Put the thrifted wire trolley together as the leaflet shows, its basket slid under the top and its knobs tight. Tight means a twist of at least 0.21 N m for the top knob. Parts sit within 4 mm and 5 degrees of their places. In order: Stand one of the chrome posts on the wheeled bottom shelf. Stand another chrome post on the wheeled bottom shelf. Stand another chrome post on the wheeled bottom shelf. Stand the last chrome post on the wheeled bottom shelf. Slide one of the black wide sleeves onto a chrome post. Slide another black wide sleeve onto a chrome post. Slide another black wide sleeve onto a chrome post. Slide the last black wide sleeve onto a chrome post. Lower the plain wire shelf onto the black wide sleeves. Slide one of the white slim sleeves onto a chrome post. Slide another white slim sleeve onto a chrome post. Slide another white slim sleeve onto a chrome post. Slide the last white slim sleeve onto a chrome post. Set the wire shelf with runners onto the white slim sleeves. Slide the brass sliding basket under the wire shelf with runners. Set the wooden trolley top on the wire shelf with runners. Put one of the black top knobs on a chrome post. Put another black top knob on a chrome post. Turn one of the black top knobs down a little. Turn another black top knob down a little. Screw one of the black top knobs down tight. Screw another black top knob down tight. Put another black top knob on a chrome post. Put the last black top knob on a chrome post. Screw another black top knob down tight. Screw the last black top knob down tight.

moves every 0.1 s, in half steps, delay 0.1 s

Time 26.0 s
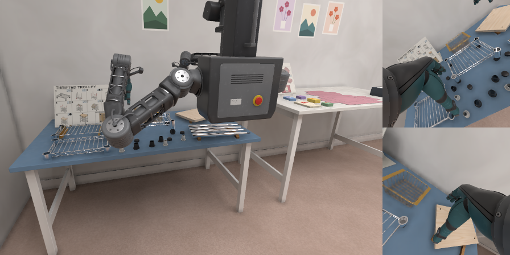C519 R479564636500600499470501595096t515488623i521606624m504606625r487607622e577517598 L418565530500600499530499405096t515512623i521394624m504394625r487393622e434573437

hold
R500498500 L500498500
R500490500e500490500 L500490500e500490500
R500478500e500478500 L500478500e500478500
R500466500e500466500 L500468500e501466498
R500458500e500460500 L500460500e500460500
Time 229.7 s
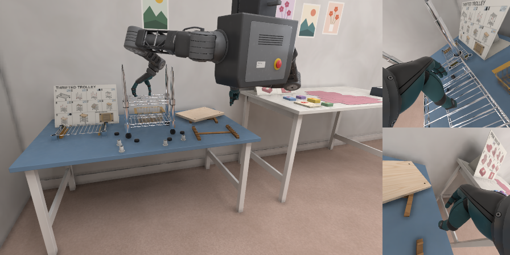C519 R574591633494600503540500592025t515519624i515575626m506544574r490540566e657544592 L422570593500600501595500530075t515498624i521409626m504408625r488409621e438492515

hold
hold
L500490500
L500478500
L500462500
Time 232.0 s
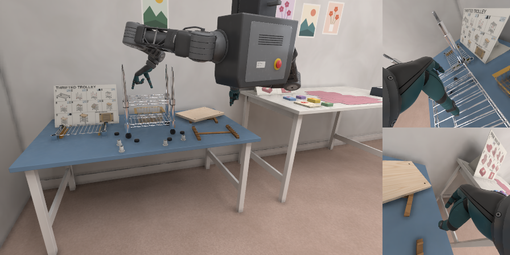C519 R573591633494600503540500592025t515519624i515575626m506544574r490540566e657544592 L422559593500600501595500530072t515512623i515394624m506456575r490460567e437488513

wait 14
L505502484t500490502i500517502
L511504462t500488502i500518502e487492471
L519508426t500485501i500515501e475486441
L526510400t500489500i500511500
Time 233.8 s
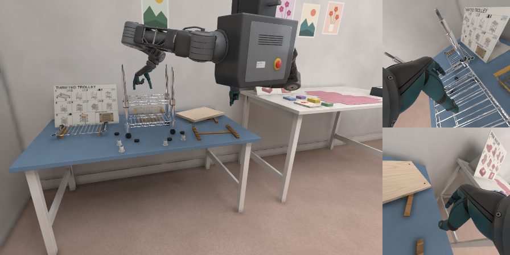C519 R573591633494600503540500592025t515519624i515575626m506544574r490540566e657544592 L423559590500600501595500530057t515504625i515408626m506456575r490460566e436487510

L527514381t500491500i500511500
L522520379500500500500t500490500i500511500
L500534386504500503500t500490500i500505500
L473548399506502503500t500491500i500504500e484518393
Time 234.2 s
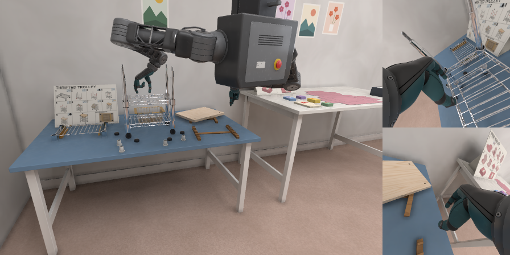C519 R573591633494600503540500592025t515519624i515575626m506544574r490540566e657544592 L428562569500600501595500530038t515492625i515422626m506456575r490460566e429487492

L442564413511504503500t500502500e491524394
L424572425515504503500t500498499i500509499m500500499r500500499
L415580430516504505500t500496500i500501500r500500501
L418582432516504505500t500495500r500500501
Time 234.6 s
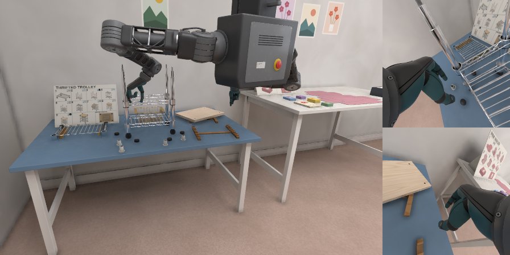C519 R573591633494600503540500592025t515519624i515575626m506544574r490540566e657544592 L419573551498600509596499528030t515487625i515427625m506456574r490460566e427492471

L430592438514504506500t500497500r500500501
L447602442514504506500m500500501e514544445
L467610452512504505500t500499500
L483610459511502503500
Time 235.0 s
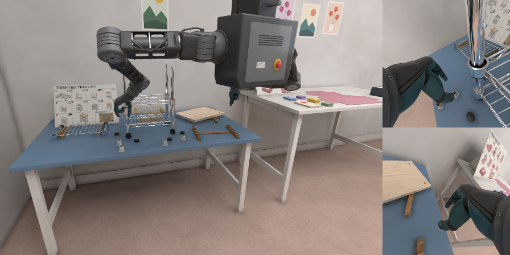C519 R573591632494600503540500592025t515519624i515575626m506544574r490540566e657544592 L405591539495598519597500525025t515481625i515426626m506456574r490460566e429500456

L490588473508502502500
L495560482505502502500e503524501
L497528490
hold
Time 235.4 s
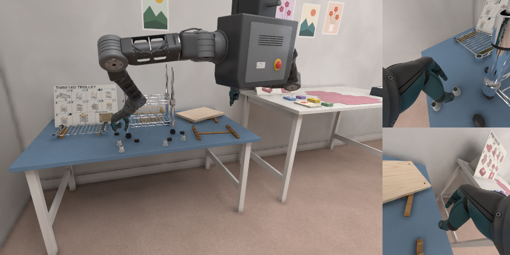C519 R574591633494600503540500592025t515519624i515575626m506544574r490540566e657544592 L403609532494597524597500523025t515481625i515426626m506456575r490460566e430506455

L498500501
hold
hold
hold
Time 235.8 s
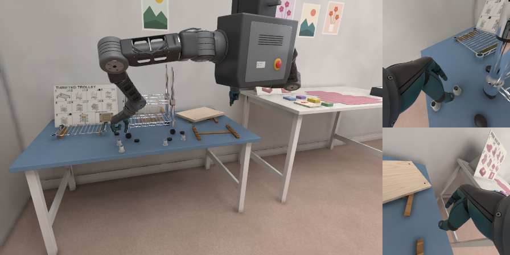C519 R573591633494600503540500592025t515519624i515575626m506544574r490540566e657544592 L403610532494597525597500523025t515481625i515426626m506456575r490460566e430507455

L496510502
L492522506
L487538509503498501500
L484548513
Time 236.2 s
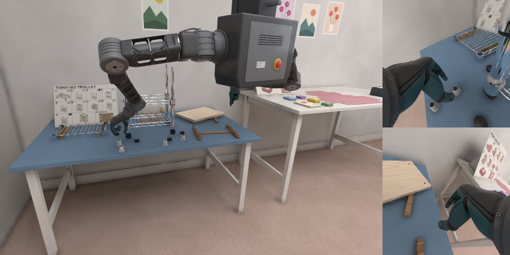C519 R573591632494600503540500592025t515519624i515575626m506544574r490540566e657544592 L402613532494597525597500523025t515481625i515426626m506456575r490460566e430508457

L486552512
L489548513
L493540508
L497532506
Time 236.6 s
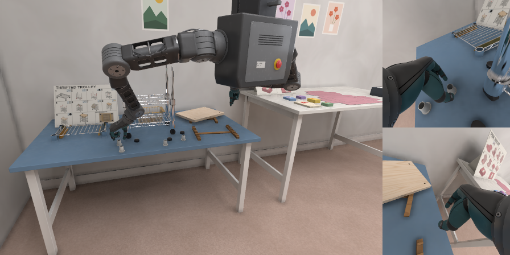C519 R573591633494600503540500592025t515519624i515575626m506544574r490540566e657544592 L399623535494596526597500523025t515481625i515426626m506456575r490460566e429512464

L499522503
L499514503e502512504
L499508503e502508499
Le502508499
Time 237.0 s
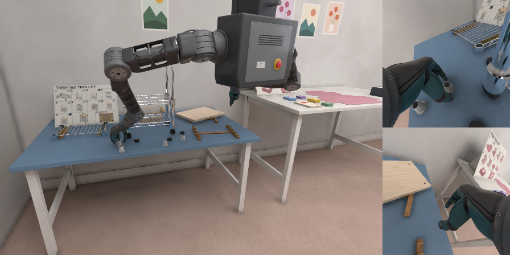C519 R573591633494600503540500592025t515519624i515575626m506544574r490540566e657544592 L399627536494596526597500523025t515481625i515426626m506456575r490460566e429515467

hold
hold
hold
Lt500494500i500506500
L500498500
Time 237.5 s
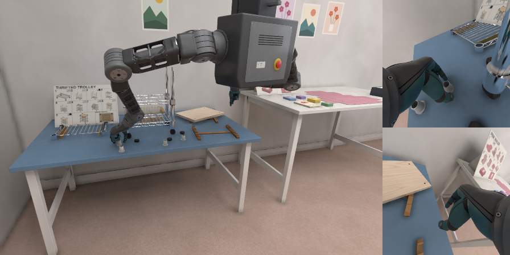C519 R573591633494600503540500592025t515519624i515575626m506544574r490540566e657544592 L399627536494596526597500523025t515481625i515426626m506456575r490460566e429516467

Li500506500
Lt500495500i500506500
Lt500495500i500506500
Lt500495500i500506500
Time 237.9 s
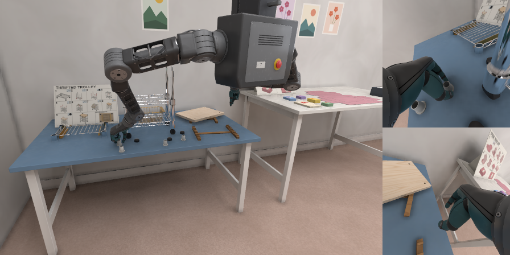C519 R573591633494600503540500592025t515519624i515575626m506544574r490540566e657544592 L399627536494596526597500523014t515474625i515434626m506456575r490460566e429516466

Lt499495500i500506500
Lt500499499i500503499
Lt500495498i501506498m500500499r500500499
Lt501490497i502510497m500500497r500500497
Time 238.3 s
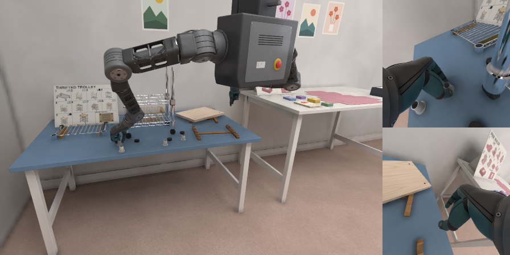C519 R573591633494600503540500592025t515519624i515575626m506544574r490540566e657544592 L399627536494596526597500523010t515472625i515438626m506456575r490460566e429516466

Lt501488497i501510497
Li501510497m500500497r500500497
Li501510497m500500497r500500497
Lt501489497i502511497m500500497
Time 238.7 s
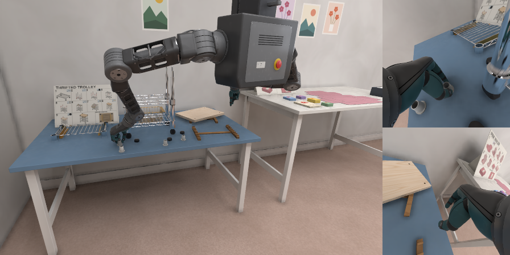C519 R573591633494600503540500592025t515519624i515575626m506544574r490540566e657544592 L399627536494596526597500523008t515470624i515439625m506456571r490460563e429516466

Lt501488497m500500497r500500497
L500498500m500500497r500499497
L500496500m500500497
L500490500i501511496m500500497r500499497
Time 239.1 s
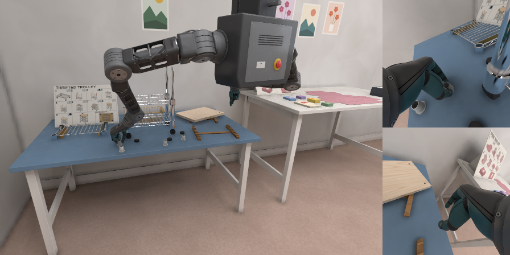C519 R573591633494600503540500592025t515519624i515575626m506544574r490540566e657544592 L399627536494596526597500523008t515470624i516439626m507456568r490459559e429516466

L500478500
L499460498m500500497r500499498
L505440502
L518424508500504500500
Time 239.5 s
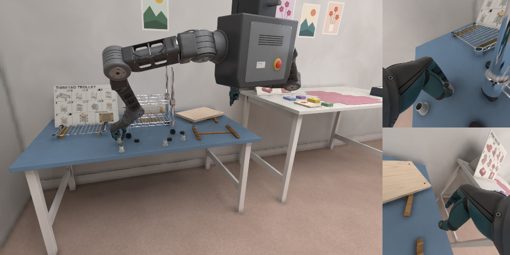C519 R574591633494600503540500592025t515519624i515575626m506544574r490540566e657544592 L399622536494596526597500523008t515470624i515439625m507456564r490458556e429514464

L535410520500508500500
L551400527500510500500
L566394535499512498500e501468477
L571390539500512500500e501472488
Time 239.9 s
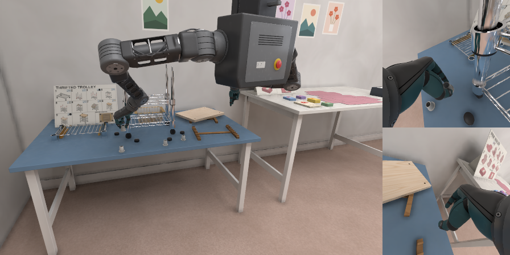C519 R573591633494600503540500592025t515519624i515575626m506544574r490540566e657544592 L407603540495596526598500519008t515470624i515439625m507456563r490458556e430509456

L574390540500512500500e499474494
L574390540500514500500
L574392540499514498500
L572392541499514498500
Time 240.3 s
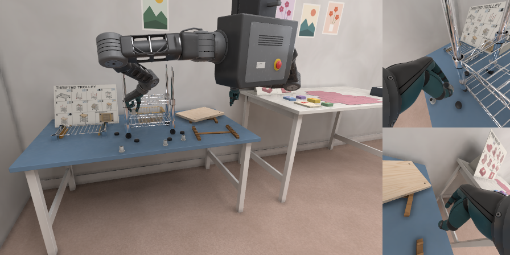C519 R573591633494600503540500592025t515519624i515575626m506544574r490540566e657544592 L421581548497596527600501510008t515470624i515439625m507456563r490458556e430503454

L569398552500516500500
L560404565498518501500
Re500498500 L548414585498520501500e488472575
L535422604500524500500e491470589
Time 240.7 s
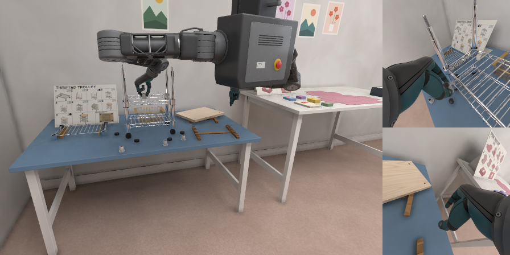C519 R574591632494600503540500592025t515519624i515575626m506544574r490540566e657544592 L434561559500597526600501499008t515470624i515439625m507456563r490458556e428500460

L529428614500526500500e495470593
L528430616501526497500e500474589
L529428614502526499500e507470589
L532424610502528499500
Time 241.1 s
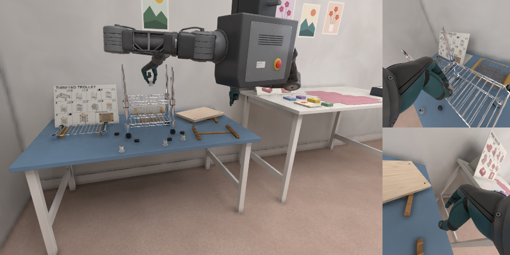C519 R573591633494600503540500592025t515519624i515575626m506544574r490540566e657544592 L440547581505597525598500482008t515470624i515439625m507456563r490458556e427494478

L536420605500528500500
L542414595500528500500
L548410585500528500500
L550408573502528499500e525460559
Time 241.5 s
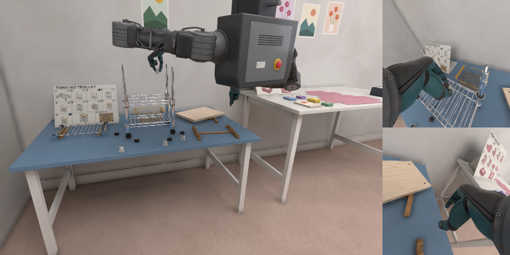C519 R573591633494600503540499592025t515519624i515575626m506544574r490540566e657544592 L448530602509597524593500463008t515470624i515439625m507456563r490458556e430488495

L544420561503524501500e524464549
L533440544503516501500e520474537
L520468525500510500500e512488523
Le506494511
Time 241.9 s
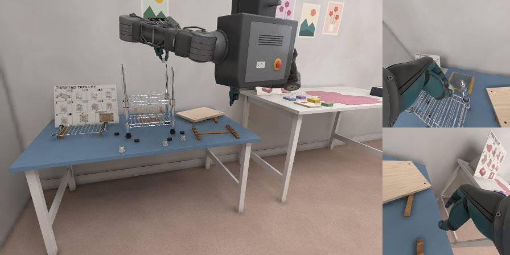C519 R573591633494600503540500592025t515519624i515575626m506544574r490540566e657544592 L456516613513597523587500450008t515470624i515439625m507456563r490458556e435481505

L501498502
hold
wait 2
L500502509
L502506521
